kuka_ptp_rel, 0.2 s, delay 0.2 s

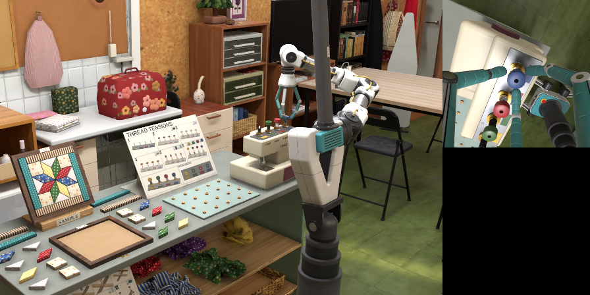R joints 126 73 -89 112 109 -112 -130, 498 -415 1040, 0 0 -100, -99 12 0, 34, tips 0 -23 200, 20 12 200, -20 12 199. Torso joints 238. Base. Camera -963 1561 1717, 65 -69 -32, -72 -69 1

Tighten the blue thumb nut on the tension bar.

GRIP(28.0)
SET_thumb({thumb_x 0.0, thumb_y 4.6, thumb_z 0.0})
SET_index({index_x -4.8, index_y -2.7, index_z 0.1})
SET_middle({middle_x 3.7, middle_y -1.6, middle_z 0.1})
